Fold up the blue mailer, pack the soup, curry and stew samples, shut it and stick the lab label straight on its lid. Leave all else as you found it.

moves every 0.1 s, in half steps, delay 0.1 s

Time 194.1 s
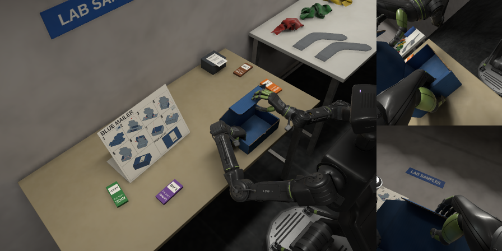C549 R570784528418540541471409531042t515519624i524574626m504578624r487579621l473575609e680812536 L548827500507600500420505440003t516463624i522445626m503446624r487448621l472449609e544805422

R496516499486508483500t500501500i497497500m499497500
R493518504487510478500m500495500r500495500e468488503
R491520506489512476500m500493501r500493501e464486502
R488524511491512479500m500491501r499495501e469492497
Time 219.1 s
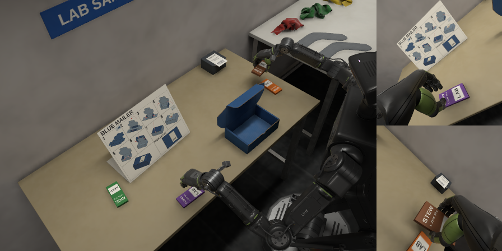C549 R590801614495600504420494560053t516513624i521581625m504581625r488581622l473576609e677778574 L494802427495600504572507431023t516468622i521432624m504429624r487423621l472426610e566782365

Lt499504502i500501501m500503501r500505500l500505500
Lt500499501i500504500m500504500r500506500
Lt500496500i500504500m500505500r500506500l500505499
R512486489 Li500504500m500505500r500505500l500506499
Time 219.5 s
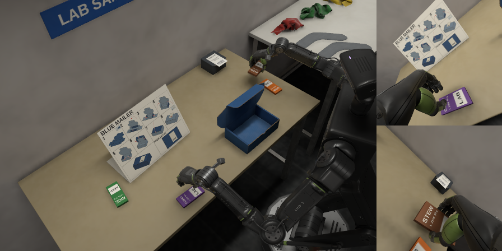C549 R585804619496600503420495560053t516513624i521581625m504581625r488581622l473576609e676778575 L489804432497600503572505431023t515471624i521435625m504433625r487430622l472432610e564782367

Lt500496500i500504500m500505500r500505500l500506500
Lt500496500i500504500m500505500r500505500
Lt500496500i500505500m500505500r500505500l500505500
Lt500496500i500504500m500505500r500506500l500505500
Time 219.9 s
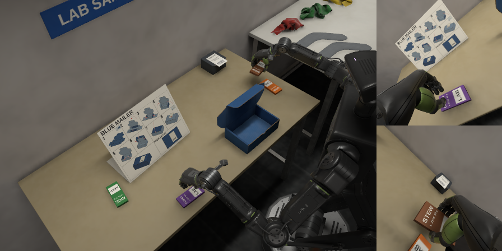C549 R587803617496600503420495560053t516513624i521581625m504581625r488581622l473576609e676778575 L491803430496600504572505431012t515467624i521440625m504439625r487436622l472439609e565782367

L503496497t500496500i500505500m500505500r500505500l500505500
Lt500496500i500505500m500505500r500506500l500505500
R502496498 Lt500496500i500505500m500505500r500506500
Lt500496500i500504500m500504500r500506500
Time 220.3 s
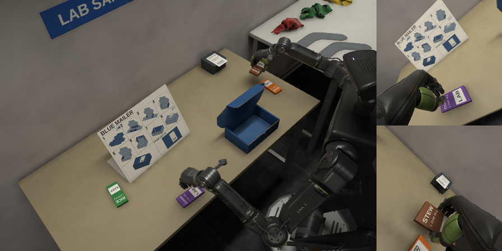C549 R587803617496600503420495560053t516513624i521581625m504581625r488581622l473576609e676778575 L491803430496600504572505431000t515461624i521446626m504447625r487444622l472446609e565782366

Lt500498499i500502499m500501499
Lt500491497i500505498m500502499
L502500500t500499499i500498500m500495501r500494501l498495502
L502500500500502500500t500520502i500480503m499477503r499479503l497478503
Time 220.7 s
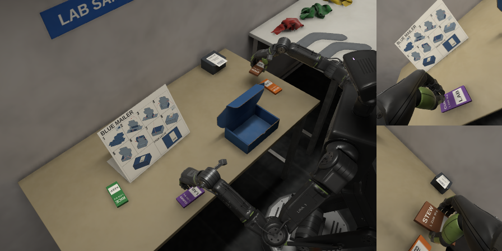C549 R586803617496600503420495560053t516513624i521581625m504581625r488581622l473576609e676778575 L491803430496600504572505431000t515458624i521448625m504449625r487449622l472447609e565782367

L502504500t500539502i502463502m500465502r499467501l498466500
L500506500500504498500t500539500i500464499m500467499r501468499l502467496
L498506502i499477497
L498504502498504500500m500489498r501487498l502490496
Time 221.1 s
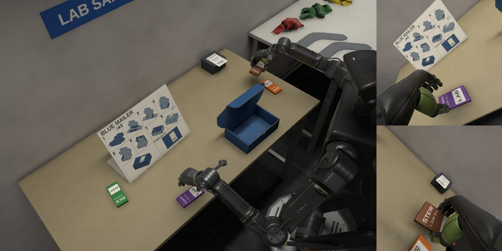C549 R586803617496600503420495560053t516513624i521581625m504581625r488581622l473576609e676778575 L491804431497600503571505429061t515491626i522415628m504416627r487417624l470413610e564782367

L498506502498504500500
L498508502i500499500
L500508502500504498500
L500506500
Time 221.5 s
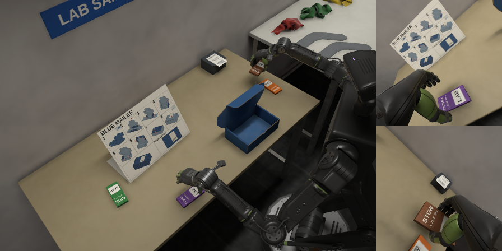C549 R586803617496600503420495560053t516513624i521581625m504581625r488581622l473576609e676778575 L490806431497600502569504428081t515501624i521405625m504406625r488405622l473406607e564783368

L498506500498504500500
L498506502498504500500
L498506502500504498500
L498506500500504498500
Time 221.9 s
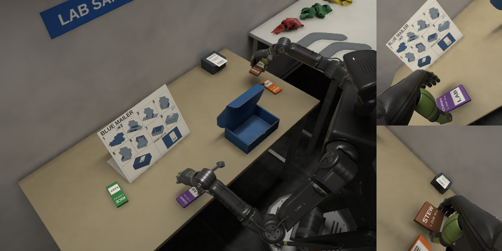C549 R586803617496600503420495560053t516513624i521581625m504581625r488581622l473576609e676778575 L489808432498600501566502425081t515502624i521405626m504406625r488404622l473406607e563783370

L500506502
L500506502500504500500
L498506502
L498506502498504498500
